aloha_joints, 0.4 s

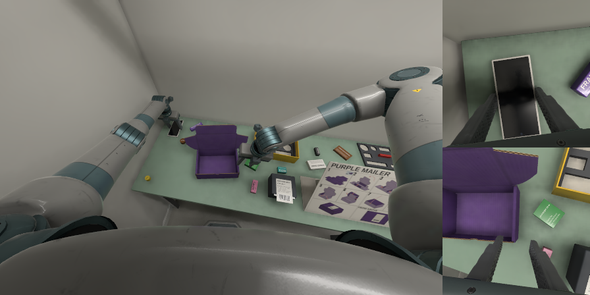R joints 87 31 -124 128 -128 58 -68, 452 -94 163, 14 17 -98, -3 -98 -17, 50. L joints 52 18 -39 32 43 -66 -3, 783 356 16, 17 -2 -98, -9 -100 1, 72. Torso joints 896. Base. Head 3 57. Camera 127 4 807, 54 3 -84, 5 -100 0
[0.910, 0.320, -0.680, 0.552, 0.742, -1.153, -0.050, 0.56, 1.521, 0.535, -2.159, 2.229, -2.232, 1.007, -1.182, 0.39, 0.896, 0.000, 0.000, 0.000, 0.049, 0.999]

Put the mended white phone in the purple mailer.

[0.857, 0.400, -0.674, 0.834, 0.730, -1.305, 0.075, 0.54, 1.520, 0.535, -2.159, 2.231, -2.234, 1.008, -1.180, 0.39, 0.896, 0.000, 0.000, 0.000, 0.050, 0.999]
